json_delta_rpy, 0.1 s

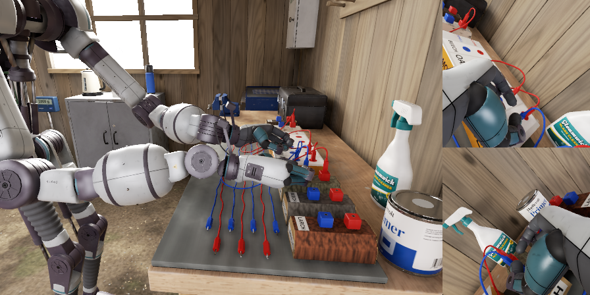R 888 -248 103, 77 60 -22, 61 -79 0, 6, tips 25 40 133, 26 77 135, 9 54 92. L 883 -98 102, 83 -45 -34, -47 -88 0, 5, tips 24 -40 133, 26 -77 135, 9 -54 93. Base. Camera 741 -882 377, -9 94 -33, 100 9 0

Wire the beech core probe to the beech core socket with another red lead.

{"right": {"position": {"x": -5.3, "y": -4.6, "z": 8.8}, "rotation": {"roll": -1.5, "pitch": 0.4, "yaw": 0.4}}, "left": {"position": {"x": -5.4, "y": 6.5, "z": 11.3}, "rotation": {"roll": 1.1, "pitch": 0.1, "yaw": -0.5}}}
